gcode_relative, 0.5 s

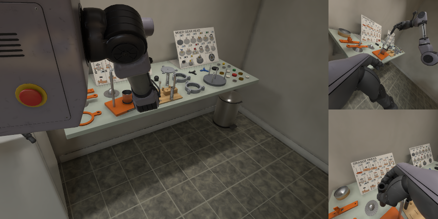R 615 -282 1115, 31 55 -77, 89 -46 2, 15, tips 15 32 124, 22 61 125, 5 62 125, -12 42 56, -28 39 52. L 226 74 951, -33 -84 -44, -94 34 6, 96, tips 15 12 123, 26 -105 124, 5 -106 125, -11 -40 66, -27 -37 60. Base. Camera -435 -183 1479, 77 -25 -58, -26 -96 6

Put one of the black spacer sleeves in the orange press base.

T1 G91 G1 X-59.5 Y68.6 Z16.7 A0.7 B0.7 C5.8 S0.1
